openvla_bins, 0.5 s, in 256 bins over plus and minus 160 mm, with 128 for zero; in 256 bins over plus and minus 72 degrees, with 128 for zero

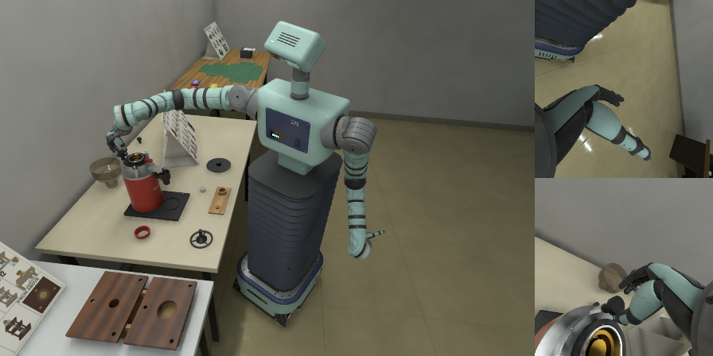R -587 -105 1119, -5 79 62, -86 -35 37, 36, tips 2 15 103, 18 64 105, 3 64 105. L 499 256 1306, 89 -30 35, 26 -30 -92, 81, tips 13 10 103, 18 -89 104, 3 -90 105. Base. Camera 1633, 5 -78 -62

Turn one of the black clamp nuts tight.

113 123 133 128 128 128 115 135 130 129 128 128 128 128 128 128 128 128 128 128 128 128 255 128 128 128 128 128 128 128 128 128 128 128 128
